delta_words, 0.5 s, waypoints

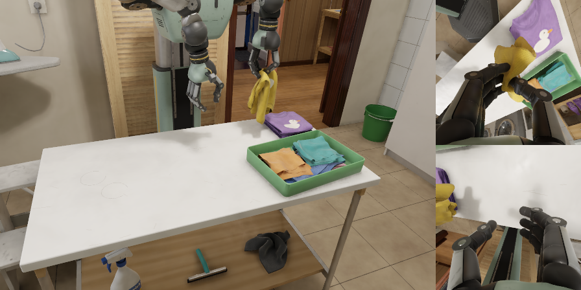R -20 416 983, 19 98 9, -85 21 -48, 40, tips 0 -30 145, 23 28 147, 0 28 147, -23 28 147. L 168 339 1068, -1 100 0, 93 1 -37, 3, tips 0 8 143, 23 -6 145, 0 -13 147, -23 -8 145. Base. Camera 1374, 2 51 86, 100 -3 0

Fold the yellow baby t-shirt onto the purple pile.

R right 0 close 1t500500500i500500500m500500500r500500500 L right 16 away 15 tipaway 1 ccw 20 close 3t500492497i500502499m500507498r500503499 B500500500
